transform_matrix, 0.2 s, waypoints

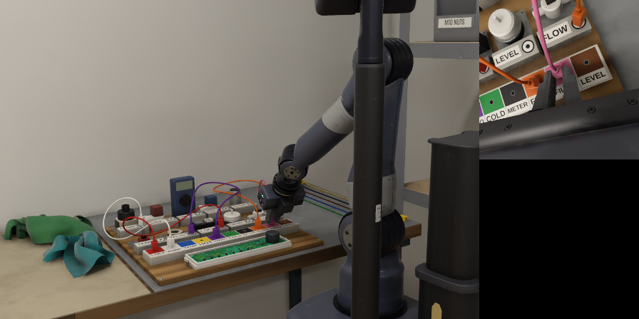R 404 -2 60, 57 -14 -81, -25 -97 0, 13. Base. Camera -724 911 547, 79 -57 -22, -59 -81 -3
matrix: 0.782 -0.249 0.571 0.404 -0.203 -0.968 -0.144 -0.002 0.589 -0.003 -0.808 0.060; gripper: 0.013
base: 0.000 0.000 0.000

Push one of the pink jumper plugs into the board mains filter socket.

matrix: 0.787 -0.250 0.564 0.404 -0.204 -0.968 -0.144 -0.003 0.582 -0.001 -0.813 0.051; gripper: 0.000
